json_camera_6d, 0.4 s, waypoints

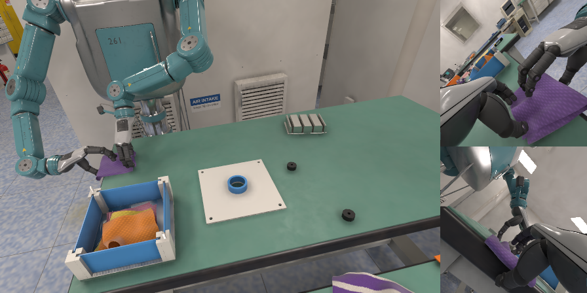R -384 64 831, 81 41 42, 57 -72 -40, 70, tips 15 4 124, 21 89 125, 4 89 125. L -308 40 834, 8 81 57, -18 -55 81, 50, tips 16 -16 124, 21 -80 125, 4 -81 125. Base. Camera 503, -8 -81 -57
{"right": {"position": [-0.384, 0.064, 0.831], "rotation": [-0.135, -0.561, 0.817, 0.567, -0.720, -0.400], "gripper": 0.070, "thumb": [0.015, 0.004, 0.124], "index": [0.021, 0.089, 0.125], "middle": [0.004, 0.089, 0.125]}, "left": {"position": [-0.308, 0.040, 0.834], "rotation": [-0.980, 0.168, -0.105, -0.182, -0.555, 0.812], "gripper": 0.050, "thumb": [0.016, -0.016, 0.124], "index": [0.021, -0.080, 0.125], "middle": [0.004, -0.081, 0.125]}, "base": [0.000, 0.000, 0.000]}

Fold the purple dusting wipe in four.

{"right": {"position": [-0.382, 0.064, 0.831], "rotation": [-0.135, -0.557, 0.819, 0.571, -0.719, -0.395], "gripper": 0.070, "thumb": [0.015, 0.004, 0.124], "index": [0.021, 0.089, 0.125], "middle": [0.004, 0.088, 0.125]}, "left": {"position": [-0.306, 0.040, 0.833], "rotation": [-0.980, 0.170, -0.105, -0.183, -0.555, 0.811], "gripper": 0.045, "thumb": [0.015, -0.018, 0.124], "index": [0.021, -0.078, 0.125], "middle": [0.004, -0.077, 0.125]}, "base": [0.000, 0.001, 0.000]}
